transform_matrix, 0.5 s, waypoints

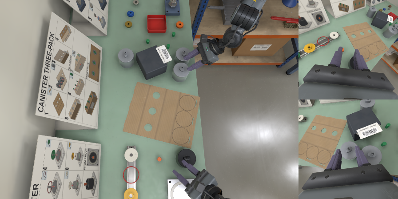R 575 -144 117, 66 23 -72, 34 -94 0, 44. L 588 309 160, 61 -51 -60, -64 -77 0, 37. Base. Camera 720 333 954, 1 -32 -95, -99 -11 3
right matrix: 0.676 0.336 0.656 0.575 0.242 -0.942 0.233 -0.144 0.696 0.002 -0.718 0.117; gripper: 0.044
left matrix: 0.465 -0.639 0.612 0.588 -0.384 -0.769 -0.511 0.309 0.798 0.002 -0.603 0.160; gripper: 0.037
base: 0.000 0.000 0.000

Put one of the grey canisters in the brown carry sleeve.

right matrix: 0.675 0.335 0.657 0.598 0.240 -0.942 0.233 -0.136 0.698 0.001 -0.717 0.097; gripper: 0.024
left matrix: 0.465 -0.640 0.612 0.588 -0.384 -0.769 -0.511 0.309 0.798 0.002 -0.603 0.160
